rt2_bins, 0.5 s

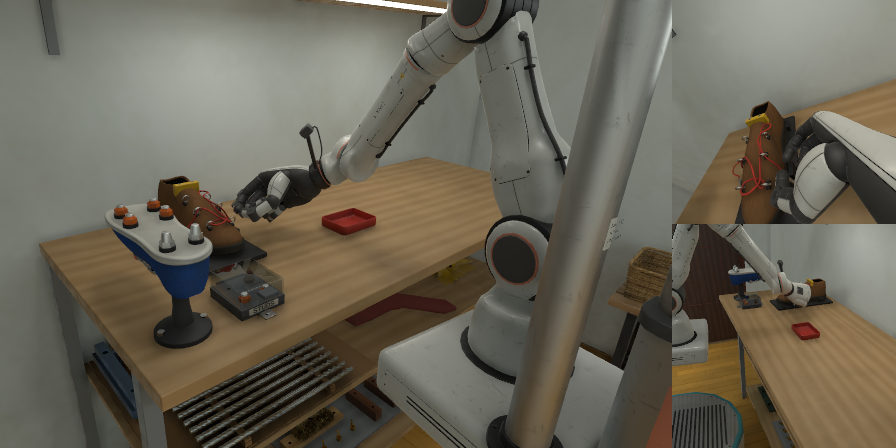R 640 213 71, 0 83 -55, 99 -8 -11, 5, tips 24 48 154, 25 86 156, 9 63 103, -14 57 93, -31 57 81. Base. Camera -253 597 445, 75 -55 -37, -58 -82 4

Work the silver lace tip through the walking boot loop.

0 126 126 121 147 127 118 248 128 128 128 128 128 128 128 127 130 128 128 128 128 127 130 128 128 128
